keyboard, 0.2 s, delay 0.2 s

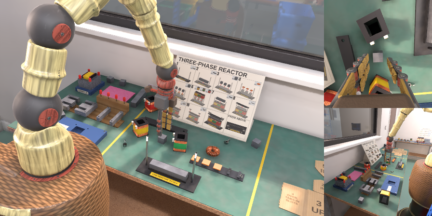R 49 802 1043, 1 100 1, -49 1 -87, 47. Base. Camera 878, 3 56 83, 100 -6 0

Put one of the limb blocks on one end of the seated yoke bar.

> a1 f14
